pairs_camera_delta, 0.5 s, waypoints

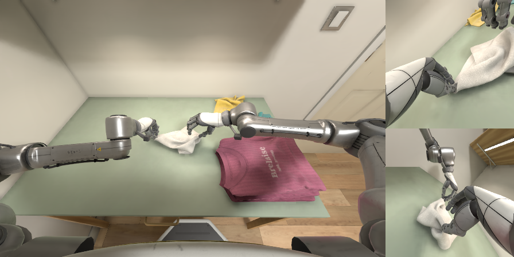R 14 23 624, -44 53 72, -88 -40 -24, 36, tips 14 24 134, 25 77 135, 6 77 135, -11 77 131. L -196 38 669, 2 60 80, -26 77 -58, 0, tips 18 -49 134, 25 -67 134, 7 -62 136, -11 -59 131. Base. Head 0 49. Camera 1327, 0 -66 -75

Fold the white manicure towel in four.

R: position x=-20 y=-37 z=+24 rotation rx=-1.1 ry=-0.4 rz=-12.9 grip=+1 thumb thumb_x=+0 thumb_y=+0 thumb_z=+0 index index_x=+0 index_y=+0 index_z=+0 middle middle_x=+0 middle_y=+0 middle_z=+0 ring ring_x=+0 ring_y=-1 ring_z=+1 | L: rotation rx=+0.1 ry=+0.3 rz=+0.4 thumb thumb_x=+4 thumb_y=-33 thumb_z=-18 index index_x=-2 index_y=+15 index_z=-6 middle middle_x=-1 middle_y=+15 middle_z=-7 ring ring_x=+0 ring_y=-1 ring_z=+0 | base forward=+0 left=+0 turn_left=+0.0 | head pan=-0.1 tilt=+0.0
